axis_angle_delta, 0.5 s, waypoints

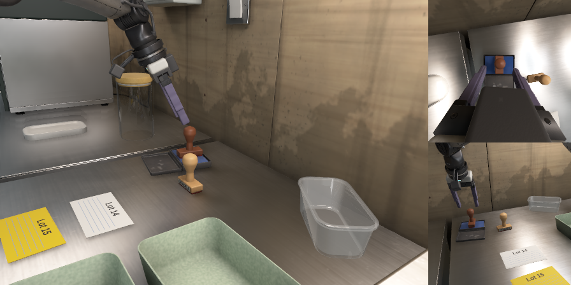R 569 285 118, 41 -11 -91, -26 -97 0, 58. Camera 222 -374 316, 53 78 -34, 83 -55 3

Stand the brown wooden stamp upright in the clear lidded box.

position: 2.3 -0.6 -4.7
